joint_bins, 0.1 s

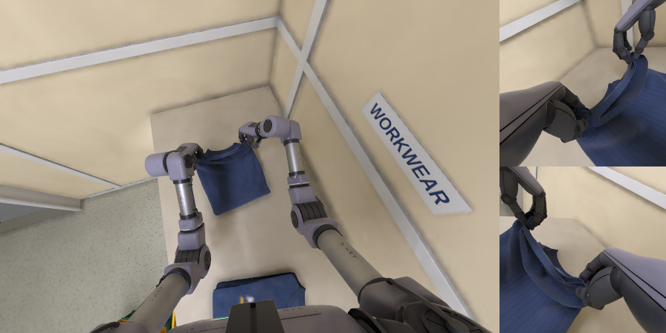R joints 30 -5 73 -156 77 146, 589 -30 130, -10 12 -99, 78 62 0, 2, tips 16 43 122, 21 58 126, 5 61 125, -11 55 122, -30 54 109. L joints 13 -7 106 8 -84 -7, 531 177 130, -4 -17 -98, -98 20 0, 0, tips 15 -48 120, 22 -61 126, 5 -60 124, -11 -54 122, -30 -55 110. Torso joints 595. Base. Camera 215 -6 802, 36 -4 -93, -11 -99 0

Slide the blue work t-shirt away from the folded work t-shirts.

130 127 121 126 124 126 0 128 128 128 128 128 128 128 128 128 128 128 128 128 128 128 129 128 122 127 132 128 0 128 128 128 128 128 128 128 128 128 128 128 128 128 128 128 128 128 128 128
